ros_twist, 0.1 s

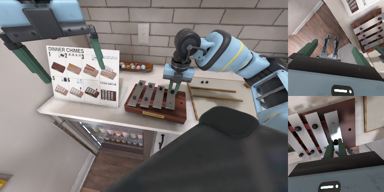R 391 -334 134, 0 -1 -100, -71 -70 0, 15. L 432 -6 319, 0 0 -100, 0 -100 0, 110. Base. Camera 166 -41 439, 61 -36 -71, -51 -86 0

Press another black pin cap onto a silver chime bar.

right_twist: {linear: {x: 0.036, y: 0.166, z: 0.009}, angular: {x: 0.00, y: 0.00, z: 0.00}}
right_gripper: {position: 0.008}
left_twist: {linear: {x: 0.000, y: 0.000, z: 0.000}, angular: {x: 0.00, y: 0.00, z: 0.00}}
left_gripper: {position: 0.110}
cmd_vel: {linear: {x: 0.000, y: 0.000}, angular: {z: 0.00}}
